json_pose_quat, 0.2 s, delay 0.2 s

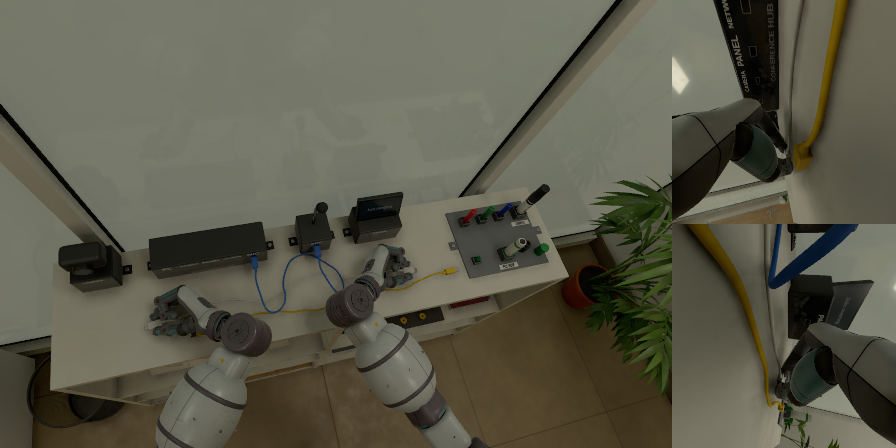R 618 -147 15, 11 -86 -51, 99 10 5, 3, tips 21 41 154, 23 76 156, 8 54 93. L 444 447 15, -32 80 -51, -92 -39 -5, 3, tips 21 -41 154, 23 -76 156, 9 -54 92. Camera 233 162 1054, 43 -10 -90, 3 -99 13
{"right": {"position": [0.618, -0.147, 0.015], "rotation": [0.383, 0.591, 0.635, -0.317], "gripper": 0.003, "thumb": [0.021, 0.041, 0.154], "index": [0.023, 0.076, 0.156], "middle": [0.008, 0.054, 0.093]}, "left": {"position": [0.444, 0.447, 0.015], "rotation": [0.292, -0.732, 0.466, 0.402], "gripper": 0.003, "thumb": [0.021, -0.041, 0.154], "index": [0.023, -0.076, 0.156], "middle": [0.009, -0.054, 0.092]}}

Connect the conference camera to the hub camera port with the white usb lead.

{"right": {"position": [0.616, -0.147, 0.023], "rotation": [0.388, 0.579, 0.645, -0.312], "gripper": 0.000, "thumb": [0.024, 0.065, 0.145], "index": [0.029, 0.049, 0.146], "middle": [0.008, 0.054, 0.089]}, "left": {"position": [0.443, 0.446, 0.023], "rotation": [0.299, -0.724, 0.479, 0.397], "gripper": 0.000, "thumb": [0.024, -0.066, 0.145], "index": [0.029, -0.048, 0.145], "middle": [0.009, -0.053, 0.088]}}
